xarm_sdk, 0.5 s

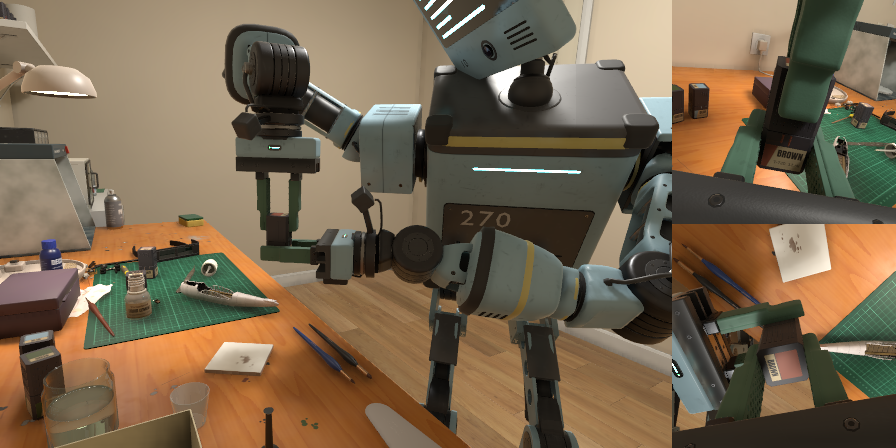R 416 -358 188, 0 -1 -100, 17 -99 1, 31. L 418 -369 146, 17 -99 -1, -99 -17 -1, 31. Camera 939 -123 298, -94 -27 -19, -28 96 2
right.set_servo_cartesian([416.3, -358.5, 188.4, 179.7, 0.2, 9.9])
right.set_gripper_position(238)
left.set_servo_cartesian([418.3, -368.5, 146.2, -138.2, -89.5, -122.0])
left.set_gripper_position(241)

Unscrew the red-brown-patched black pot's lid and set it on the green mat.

right.set_servo_cartesian([416.7, -358.4, 188.5, 179.7, 0.1, 29.7])
right.set_gripper_position(0)
left.set_servo_cartesian([418.1, -368.7, 146.2, -135.2, -89.5, -125.0])
left.set_gripper_position(7)
